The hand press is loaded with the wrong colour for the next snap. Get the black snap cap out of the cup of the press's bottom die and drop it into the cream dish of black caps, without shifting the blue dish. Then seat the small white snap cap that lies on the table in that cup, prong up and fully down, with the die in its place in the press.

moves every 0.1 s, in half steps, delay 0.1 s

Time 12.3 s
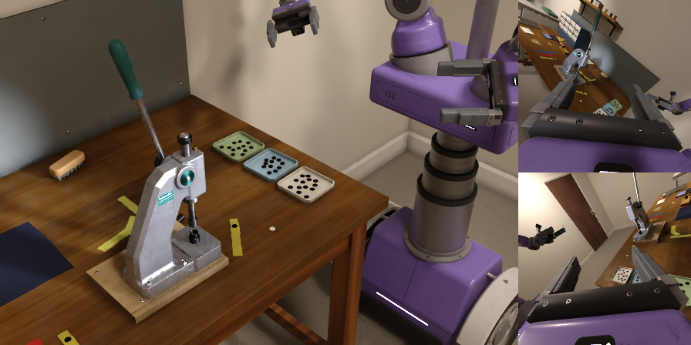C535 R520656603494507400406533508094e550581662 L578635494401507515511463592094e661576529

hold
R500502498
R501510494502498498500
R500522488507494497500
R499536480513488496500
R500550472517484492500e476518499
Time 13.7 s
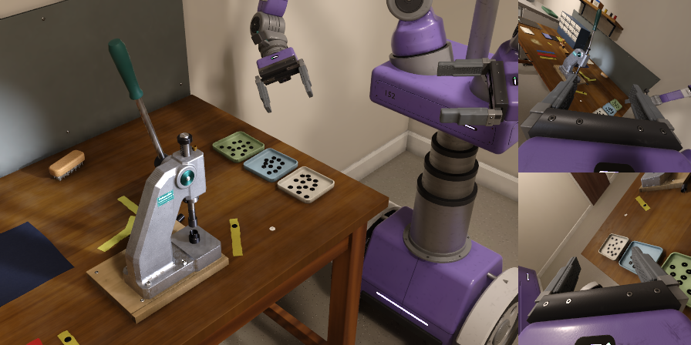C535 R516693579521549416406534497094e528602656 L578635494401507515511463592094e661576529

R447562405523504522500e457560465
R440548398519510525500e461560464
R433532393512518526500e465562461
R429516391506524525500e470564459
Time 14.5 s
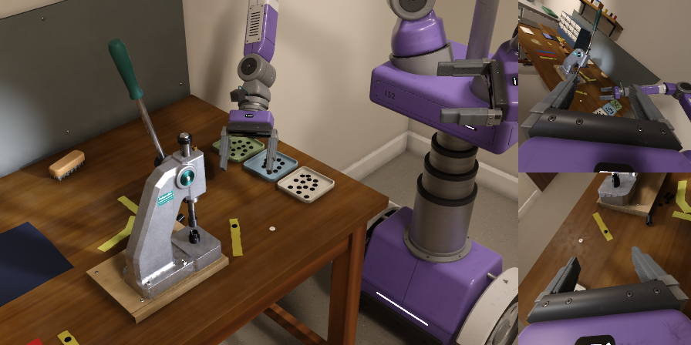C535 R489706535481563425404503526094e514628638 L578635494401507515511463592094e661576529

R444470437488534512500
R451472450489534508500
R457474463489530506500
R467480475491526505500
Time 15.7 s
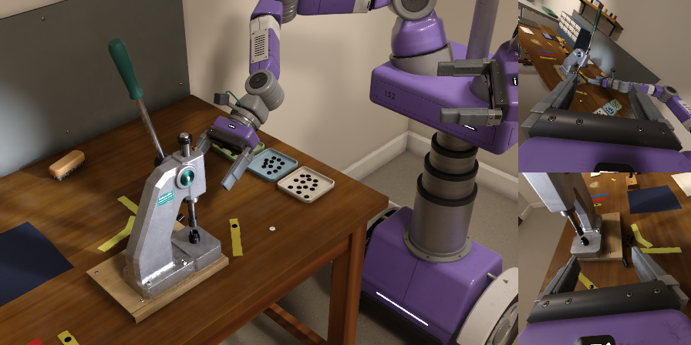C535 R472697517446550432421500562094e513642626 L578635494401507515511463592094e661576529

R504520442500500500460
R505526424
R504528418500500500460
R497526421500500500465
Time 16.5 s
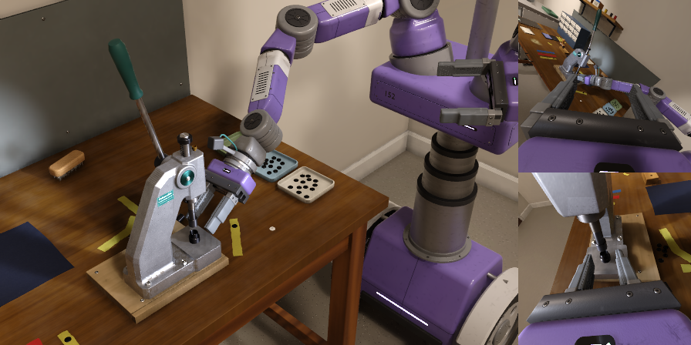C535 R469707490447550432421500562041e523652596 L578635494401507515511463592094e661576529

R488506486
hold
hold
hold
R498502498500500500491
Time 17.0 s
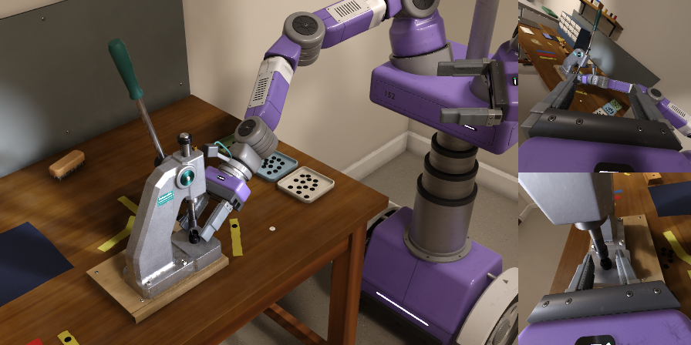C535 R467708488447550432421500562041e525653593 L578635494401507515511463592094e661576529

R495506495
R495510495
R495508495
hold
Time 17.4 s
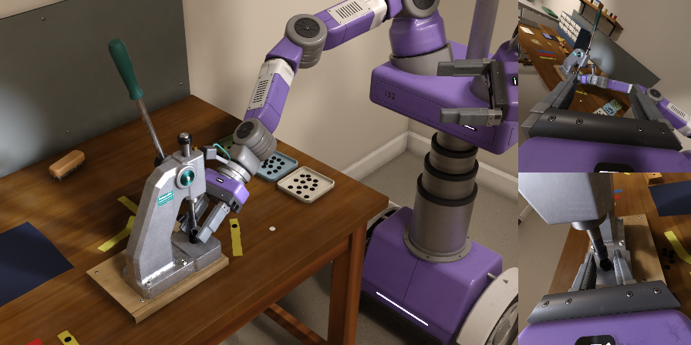C535 R466709487447550432421500562032e527655591 L578635494401507515511463592094e661576529

hold
hold
R500500500500500500469
hold
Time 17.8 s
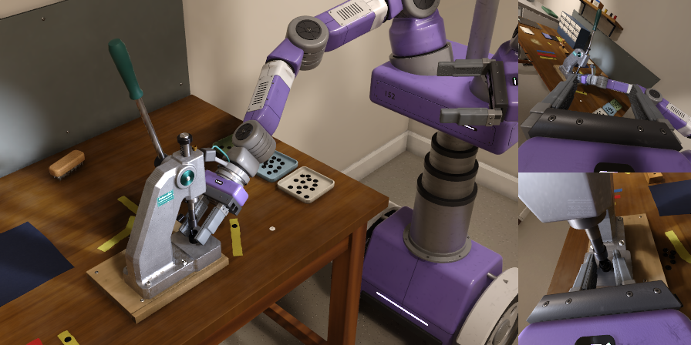C535 R466710487447550432421500562025e527655591 L578635494401507515511463592094e661576529

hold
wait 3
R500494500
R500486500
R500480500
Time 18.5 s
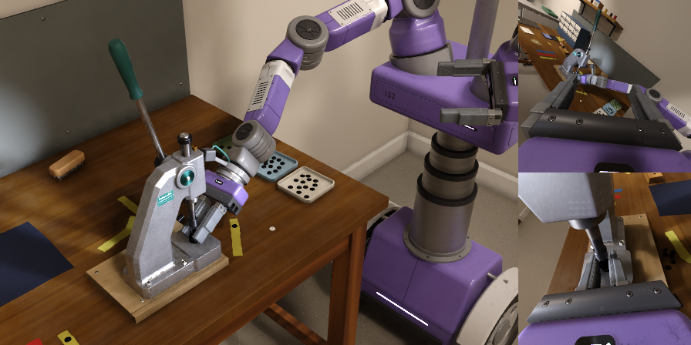C535 R466709487447550432421500562020e526654591 L578635494401507515511463592094e661576529

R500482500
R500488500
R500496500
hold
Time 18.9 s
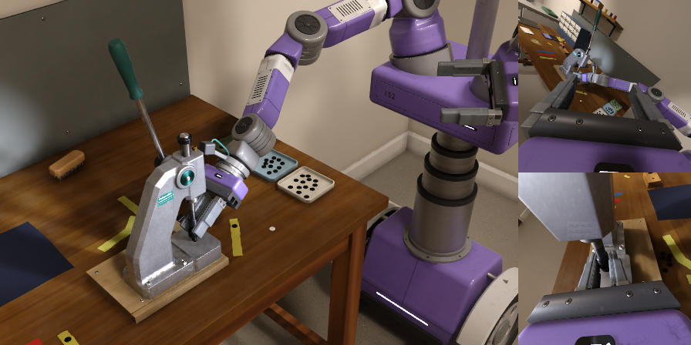C535 R466706487447550432421500562021e526652592 L578635494401507515511463592094e661576529

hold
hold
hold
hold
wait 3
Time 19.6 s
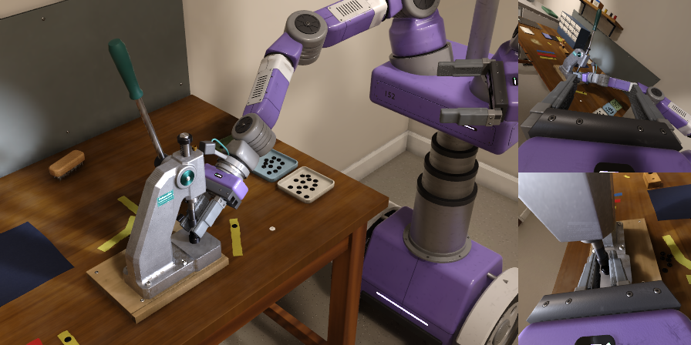C535 R466706487447550432421500562021e526652592 L578635494401507515511463592094e661576529

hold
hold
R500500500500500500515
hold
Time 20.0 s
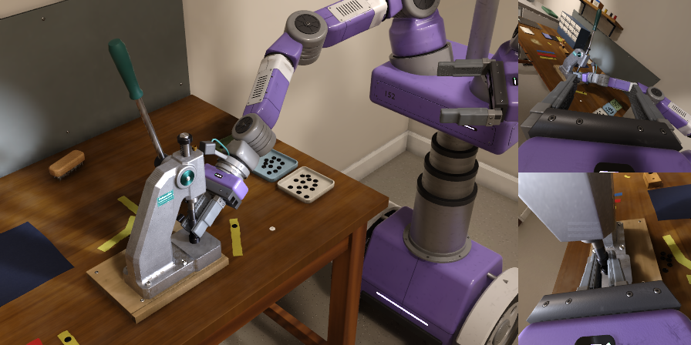C535 R466706487447550432421500562017e526652592 L578635494401507515511463592094e661576529

hold
hold
R500504500
R500512500
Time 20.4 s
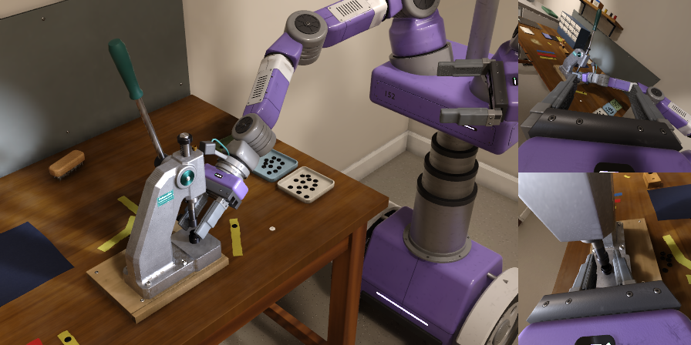C535 R466706487447550432421500562032e526652592 L578635494401507515511463592094e661576529

R500518502
R500520502
R500516500
hold
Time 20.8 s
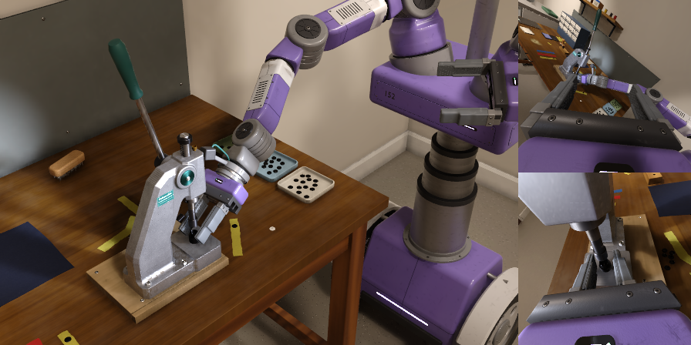C535 R466710487447550432421500562032e527655591 L578635494401507515511463592094e661576529

hold
R500502500500500500468
hold
hold
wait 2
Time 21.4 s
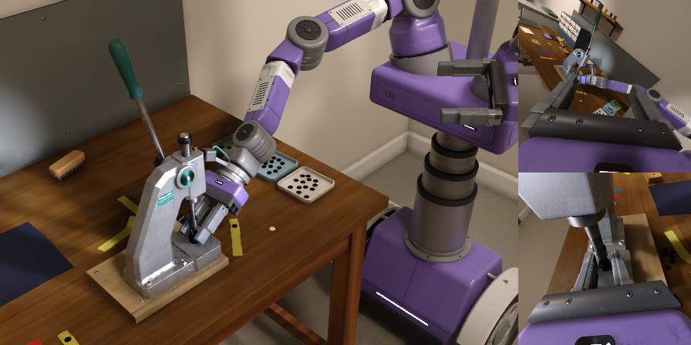C535 R466710487447550432421500562021e527655591 L578635494401507515511463592094e661576529

hold
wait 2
R500494500
R500486500
R498480500
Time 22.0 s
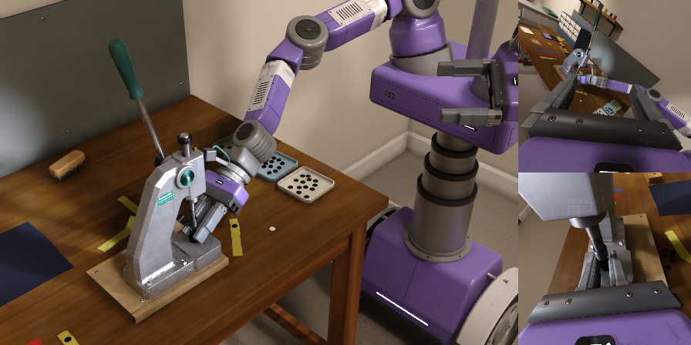C535 R466709487447550432421500562020e526654592 L578635494401507515511463592094e661576529

R500480500
hold
R500496500
R500500500
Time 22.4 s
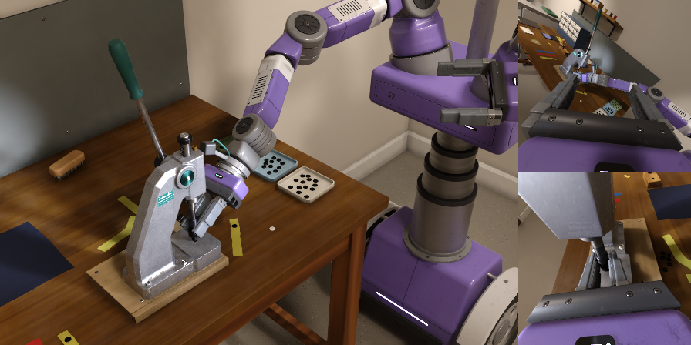C535 R466706487446550432421500562020e526652592 L578635494401507515511463592094e661576529

hold
R502500502
R508500511
R517500523
R528500532504496501500
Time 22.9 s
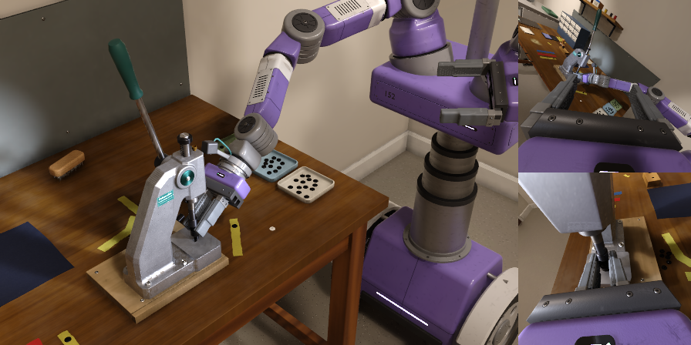C535 R468706489446550432421500562020e523652596 L578635494401507515511463592094e661576529

R537500538506492501500
R550504544512484504500
R563508550517474507500
R569510553521470507500
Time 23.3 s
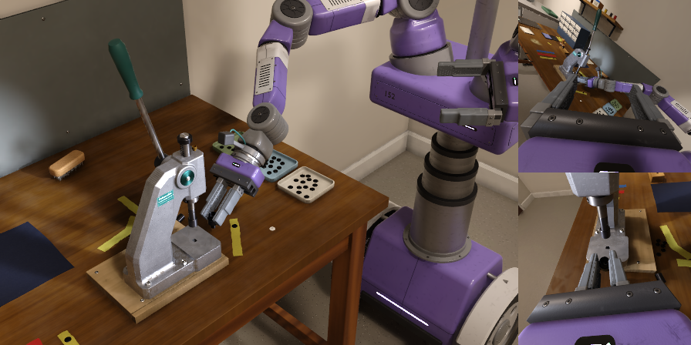C535 R479707499453554430415493552020e517646608 L578635494401507515511463592094e661576529

R571510555523472505500
R571510555523472505500
R571510555523470507500
R571510555521470507500e500450528
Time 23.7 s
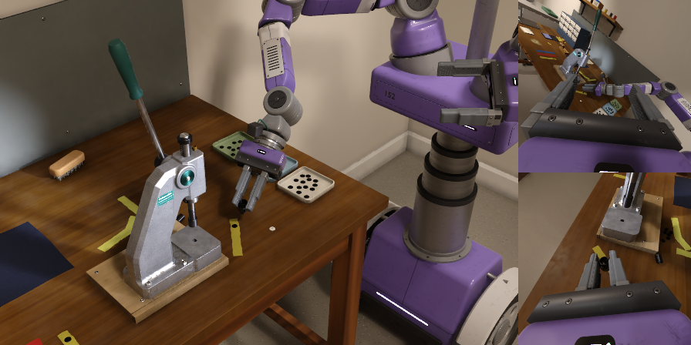C535 R494709511465563431407481530020e515634616 L578635494401507515511463592094e661576529

R571510555521470505500e503452523
R571510555523472505500
R571510555523472507500
R571510555521470507500
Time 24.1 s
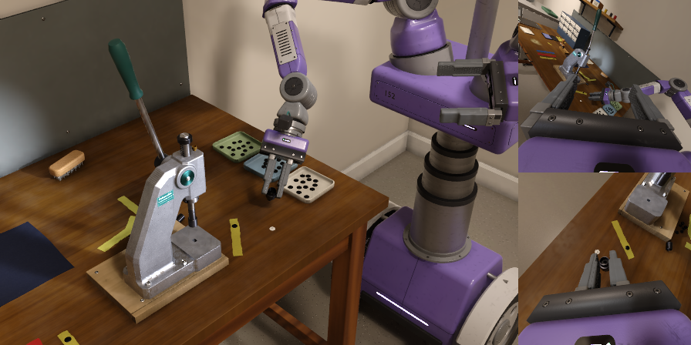C535 R510711523475572435404473506020e517623620 L578635494401507515511463592094e661576529

R571510555521470505500
R571510555523470505500
R569510553523472507500
R563514550521474507500
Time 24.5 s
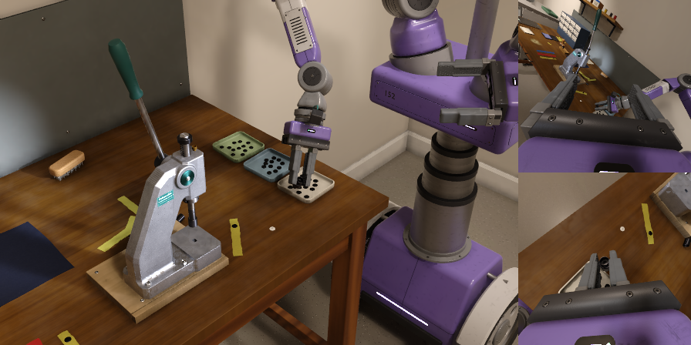C535 R525713535485581443407469481020e520612620 L578635494401507515511463592094e661576529

R556518545519478507500
R543518535515484506500
R529516524511484508500
R514508512511458522500
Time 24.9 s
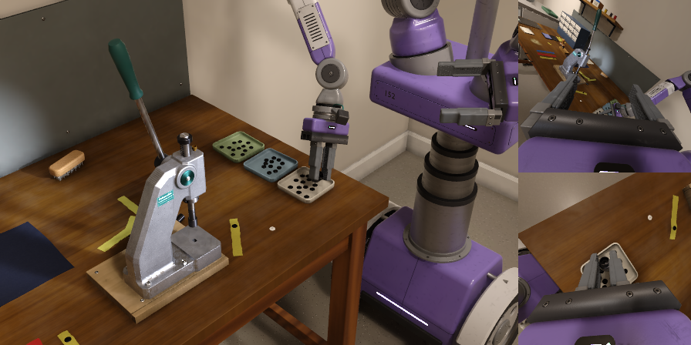C535 R535716543488586451413467464020e523609617 L578635494401507515511463592094e661576529

R503502505512428540500
R500500500513412548500
R500500500513408550500
R498498500513408552500
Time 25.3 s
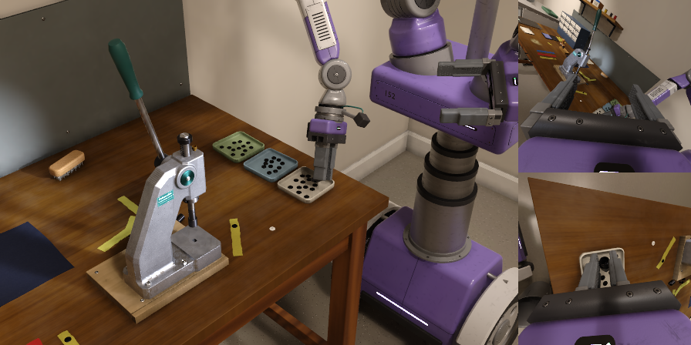C535 R535717543488586451465450421020e529603610 L578635494401507515511463592094e661576529

R500500500515408553500
R500500500515408553500
R500500500513408550500
R500500500513410550500
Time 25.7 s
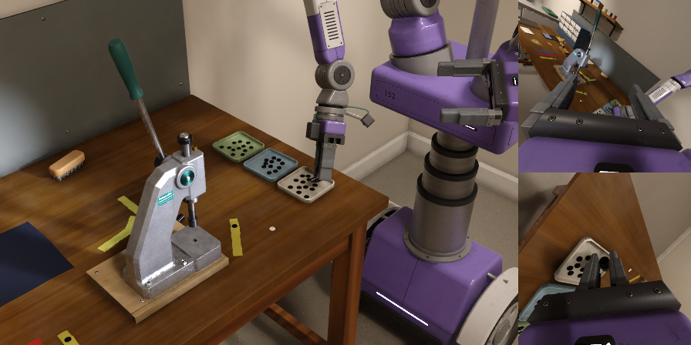C535 R535717543488587451544461419020e535598603 L578635494401507515511463592094e661576529

R500500500513412550500
R500500500513420546500
R500500500510430540500
R500508500508448529500
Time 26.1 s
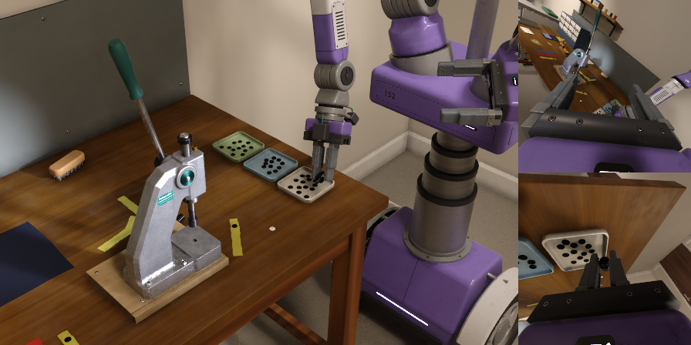C535 R535717543488587451591491461020e541595598 L578635494401507515511463592094e661576529

R500516500503466521500
R500514500488484514500
R500506502472496510500e454536526
R501500504464500509500
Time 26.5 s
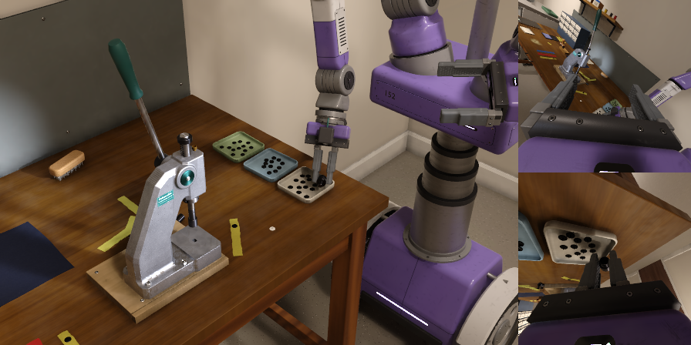C535 R535719543485581443597501476020e537600598 L578635494401507515511463592094e661576529

R501498504462500509500
R502496502464500509500
R500496502465500507500
R502498502467500507500
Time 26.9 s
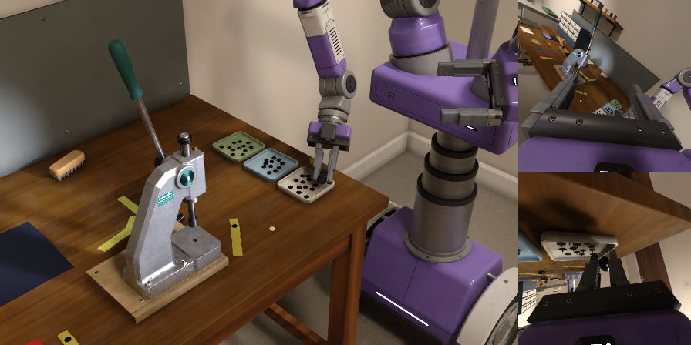C535 R535719544481561423597500476020e527611603 L578635494401507515511463592094e661576529

R502498502471500508500
R502498502473500506500
R499498504475500506500
R499500504479500505500
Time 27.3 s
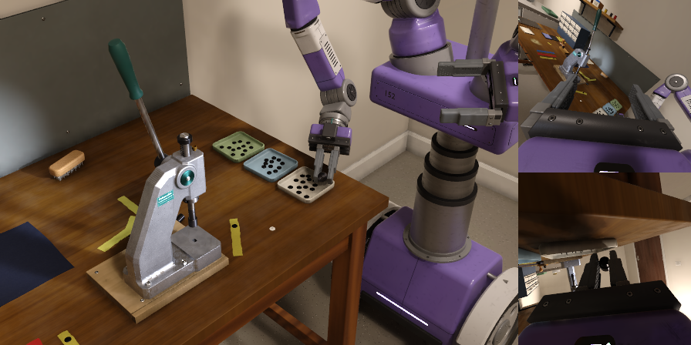C535 R535718545478543412597500476020e521624605 L578635494401507515511463592094e661576529

R500500502483500504500
hold
hold
hold
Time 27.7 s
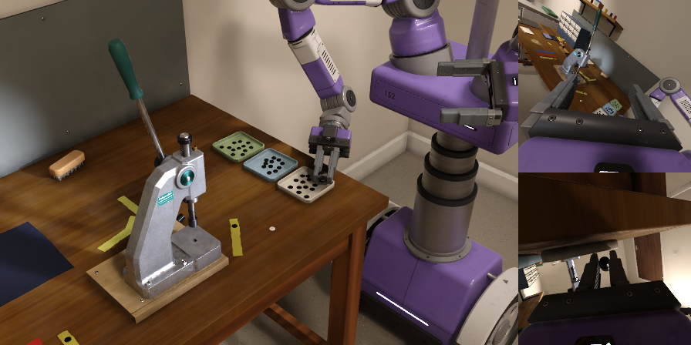C535 R535718545477536409597500476020e519628606 L578635494401507515511463592094e661576529

R500486498512502490500
R499474496520508475500
R500480498506524446500
R502494500487542421500
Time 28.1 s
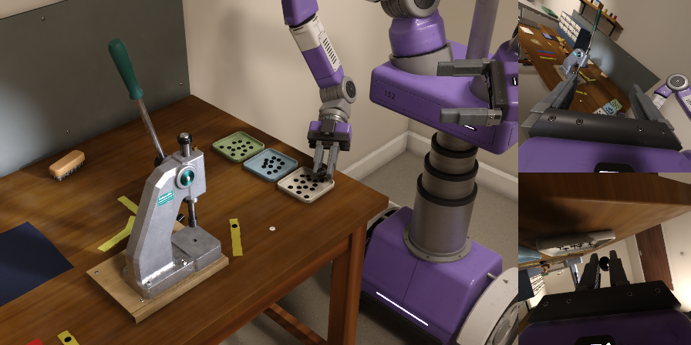C535 R535714545479547414592481467020e521618609 L578635494401507515511463592094e661576529

R500500502477550410500
R500500500475550407500
R500500500475550409500
R500500500475550409500
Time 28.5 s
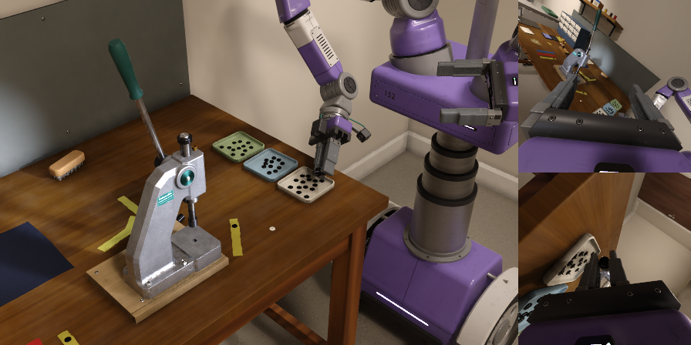C535 R535715545478547415541425448020e516625623 L578635494401507515511463592094e661576529

R500500500475550407500
R500498500475550407500
R500498500477550410500
R500500500477550410500
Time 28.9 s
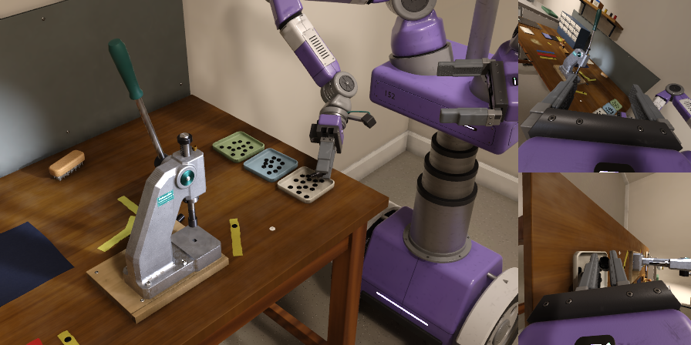C535 R535714545478547415463415462020e513636637 L578635494401507515511463592094e661576529

R500500500475550409500
R498498500476548414500
R491492495483534437500
R479488489489520464500
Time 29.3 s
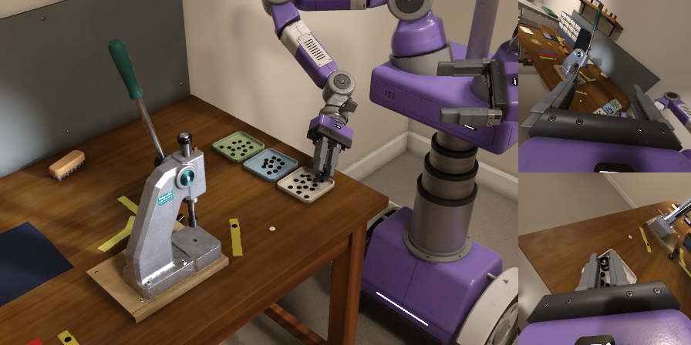C535 R534714544479547414413451495020e514648650 L578635494401507515511463592094e661576529

R468490483493520479500
R458492480493524481500
R453496477492528483500
R451500475492530483500
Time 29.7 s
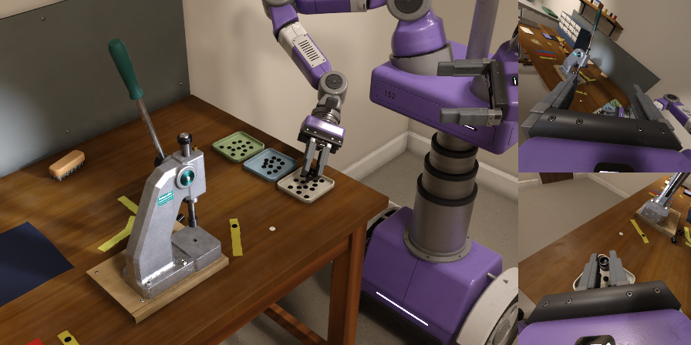C535 R526712540471546416407466514020e514651649 L578635494401507515511463592094e661576529

R449502474492532485500
R449502476492532485500
R449502476492532485500
R449502476492532485500
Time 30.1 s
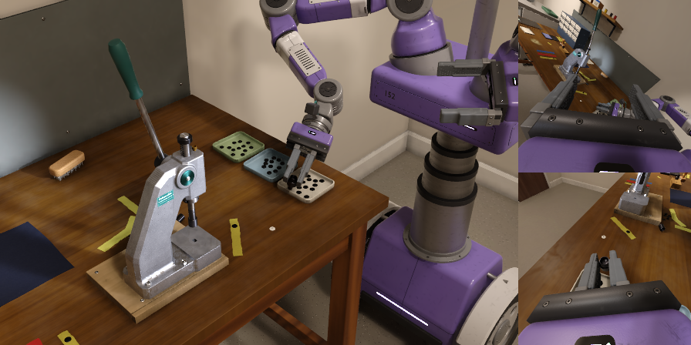C535 R515713534457546422410479538020e514657644 L578635494401507515511463592094e661576529

R449502474492532485500
R449502474492532483500
R449500474492532483500
R451502479494530485500
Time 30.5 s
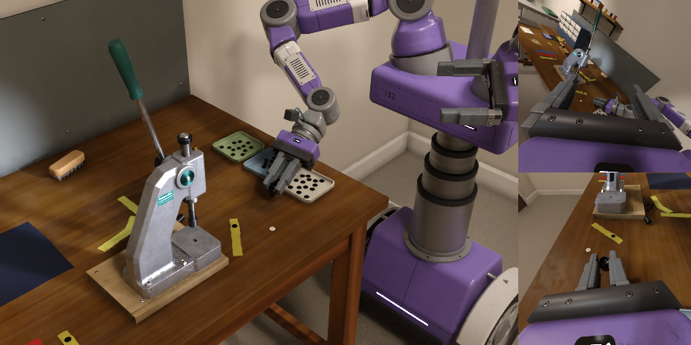C535 R503713528445548431420494559020e515662637 L578635494401507515511463592094e661576529

R462512482496524489500
R475524488497516493500
R487524494499508496500
R496520499
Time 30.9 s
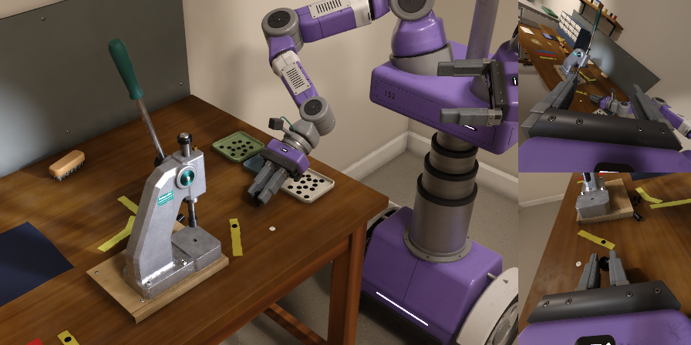C535 R497717526440550438428500569020e516667632 L578635494401507515511463592094e661576529

R502516500
R502512500
hold
R500504502500500500500
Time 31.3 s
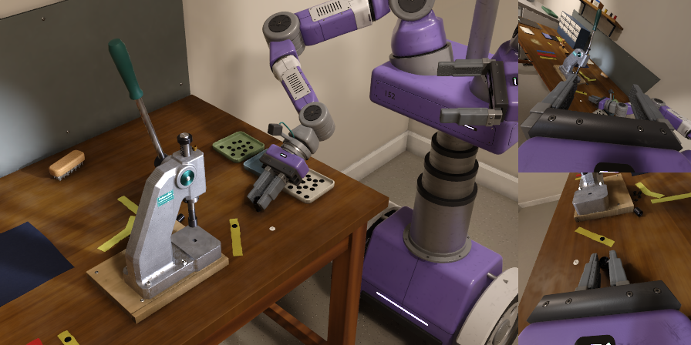C535 R497719526440550438428500569020e516668632 L578635494401507515511463592094e661576529

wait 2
R500502502
R500502502500500500515
R498502500500500500513
hold
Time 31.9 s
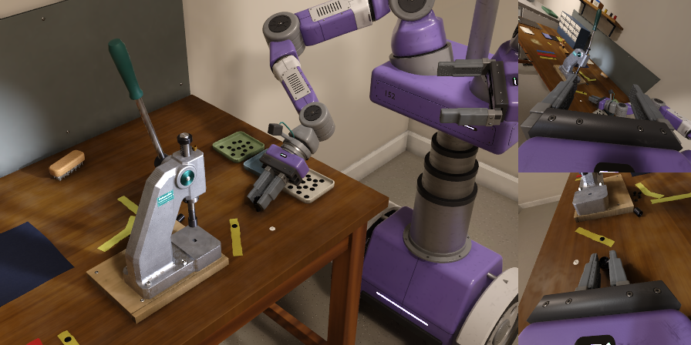C535 R497719526440549437428500569020e516668632 L578635494401507515511463592094e661576529

hold
R500500500
hold
hold
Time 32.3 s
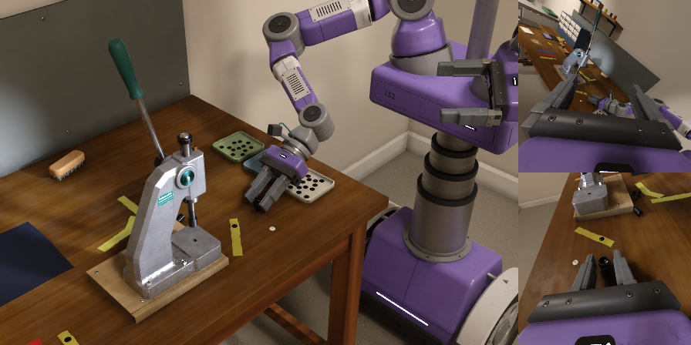C535 R497719526440550437428500569033e516668632 L578635494401507515511463592094e661576529

hold
R500484500
R500468498
R505460491
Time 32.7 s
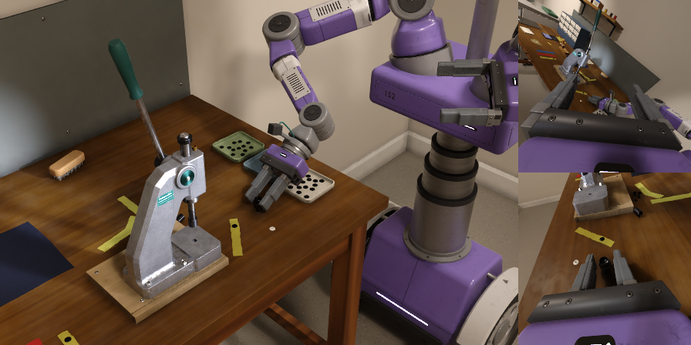C535 R497717526440550437428500569033e516666632 L578635494401507515511463592094e661576529

R510464475
R521488451
R530514434502500500490
R529526438
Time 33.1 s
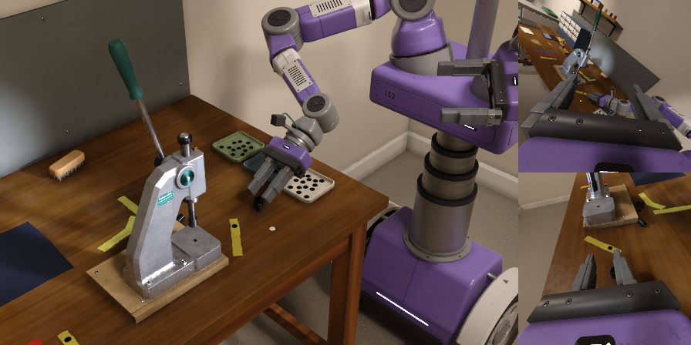C535 R501712518440550437428500569033e517665622 L578635494401507515511463592094e661576529

R521528453
R512528475
R505528493
R500516500
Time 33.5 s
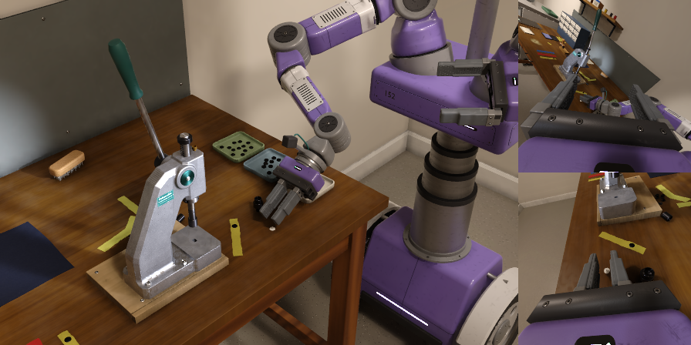C535 R505718509440550438428500569023e519670615 L578635494401507515511463592094e661576529

R500506500
hold
hold
R500506500
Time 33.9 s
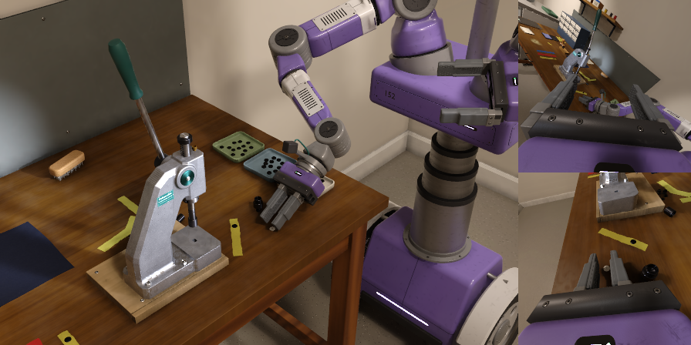C535 R505720509440550438428500569023e520670615 L578635494401507515511463592094e661576529

R500512500
R500514500
R500512500
R500508500
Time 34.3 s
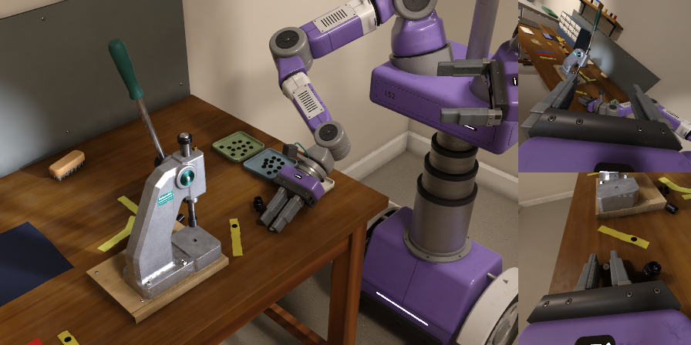C535 R505722509440550438428500569023e520672615 L578635494401507515511463592094e661576529

hold
hold
R500504500500500498488
hold
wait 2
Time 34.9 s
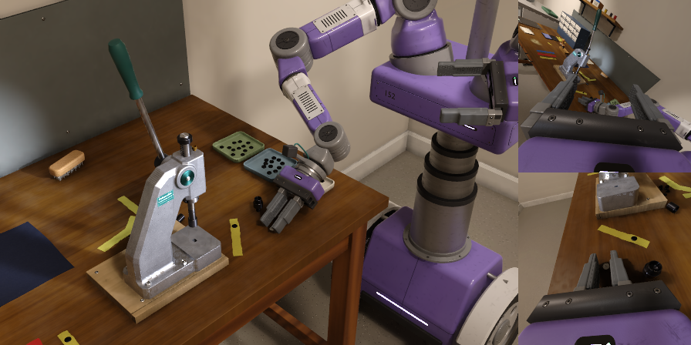C535 R504723509440550437428500569014e520672615 L578635494401507515511463592094e661576529

hold
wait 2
R502504498500500500500
hold
hold
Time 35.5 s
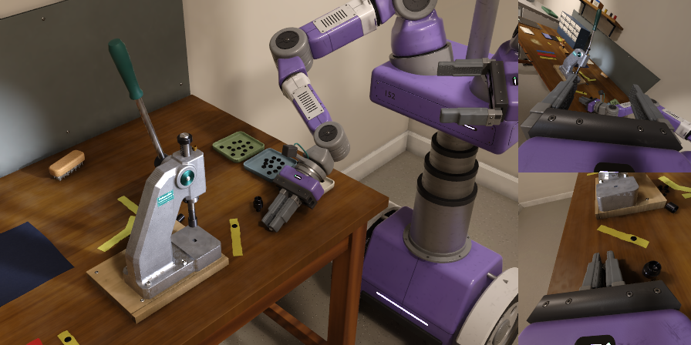C535 R504723510440550438428500569012e520672615 L578635494401507515511463592094e661576529

R500488500
R499470504
R489456523
R479454545
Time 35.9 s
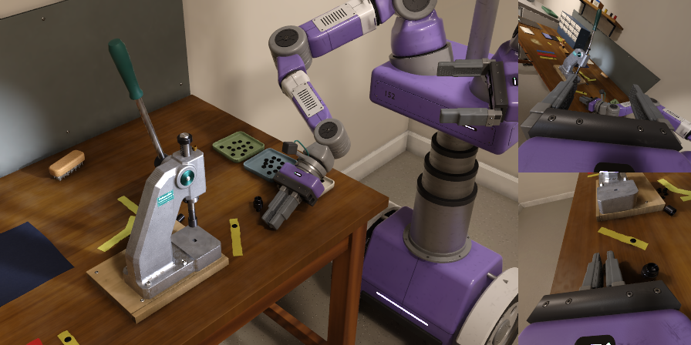C535 R504718510440550438428500569012e518668618 L578635494401507515511463592094e661576529

R471458560
R471466562
R479482547
R488498529
